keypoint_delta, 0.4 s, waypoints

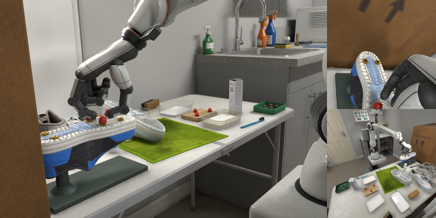R -153 207 741, -3 100 0, -99 -3 -13, 9, tips 24 45 154, 25 88 157, 9 62 105, -14 57 94, -30 56 84. Base. Camera 1072, -1 24 97, 100 3 0

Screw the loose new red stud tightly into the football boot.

R498500501496500508506500483t500500500i500499500m500501500r500500499l501500500 B500500500
